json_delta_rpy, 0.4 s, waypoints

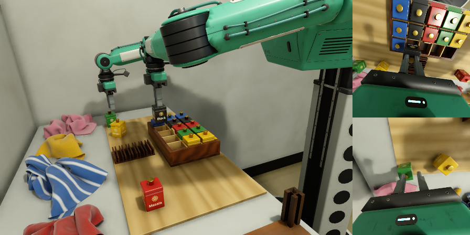R 774 -293 872, -1 1 -100, -40 92 1, 32. L 548 -97 932, 0 0 -100, -29 96 0, 15. Base. Camera 527 753 1187, -5 -93 -35, -100 7 -6

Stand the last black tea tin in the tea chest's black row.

{"right": {"position": {"x": 18.1, "y": -17.6, "z": -6.7}, "rotation": {"roll": -0.3, "pitch": -0.3, "yaw": 0.2}}, "left": {"position": {"x": -0.7, "y": 0.8, "z": -1.3}, "grip": 0.00}}
